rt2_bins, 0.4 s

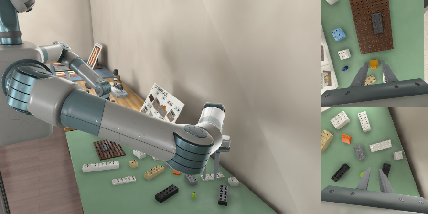R 632 -317 73, 0 -1 -100, 76 -65 1, 29. L 450 349 28, 0 0 -100, -99 15 0, 48. Base. Camera 19 -996 675, 47 81 -34, 86 -50 0

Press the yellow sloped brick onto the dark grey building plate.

0 128 128 128 128 128 128 196 128 128 127 129 127 128 239 128 128 128
